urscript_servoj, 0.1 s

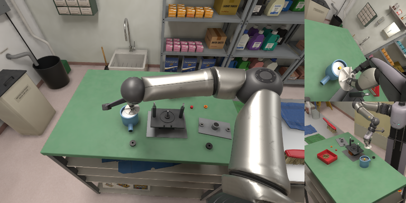R joints 111 48 71 118 -117 -76 86, 506 -100 172, 1 0 -100, 98 -20 0, 4, tips 13 28 104, 14 52 105, 6 38 53, -8 36 47. Torso joints 829. Base. Head -22 48. Camera 124 -31 620, 62 -25 -74, -38 -93 0
servoj([1.9414, 0.8338, 1.2401, 2.0594, -2.0343, -1.3204, 1.5095])
rq_move(243)
set_thumb([0.013, 0.028, 0.104])
set_index([0.014, 0.052, 0.105])
set_middle([0.006, 0.038, 0.053])
set_ring([-0.008, 0.036, 0.047])
set_torso([0.829])
set_base([0.000, 0.000, 0.0000])
set_head([-0.3855, 0.8369])

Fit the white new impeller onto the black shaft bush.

servoj([2.0338, 1.0625, 1.2307, 2.1184, -1.9602, -1.2780, 1.2556])
rq_move(255)
set_thumb([0.015, 0.040, 0.100])
set_index([0.015, 0.041, 0.102])
